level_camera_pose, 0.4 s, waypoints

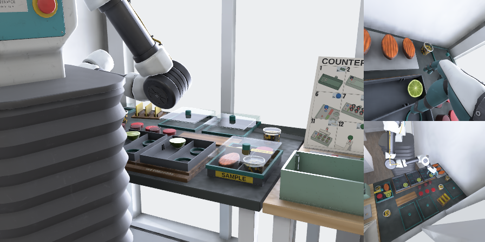R -309 368 1296, 0 100 1, -40 -1 92, 94, tips 15 -8 124, 23 100 125, 6 101 125, -10 40 66, -21 39 60. Base. Camera 439, -1 28 96, 100 2 0
R423592574500600501460499592094t500500500i500500500m500500500r500500500l500500500 B500500500

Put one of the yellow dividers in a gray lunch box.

R432590591505600507442498581053t500522501i500478500m500480500r500500499l501500498 B500500501
